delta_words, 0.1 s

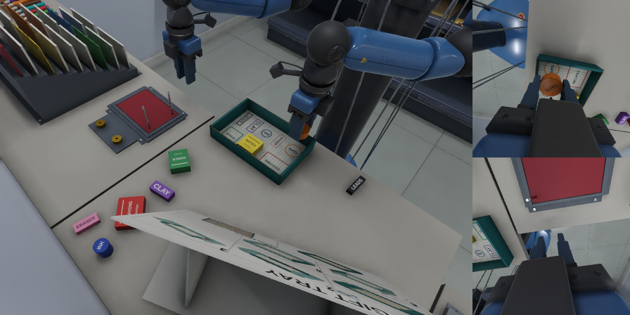R -122 496 662, 0 100 -1, -75 0 66, 26. L 177 495 471, 0 100 0, -66 1 -75, 42. Base. Camera 1384, 3 79 61, 100 -4 0

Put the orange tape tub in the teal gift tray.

R right 0 L left 1 down 3 tipaway 0 close 3 B500500500
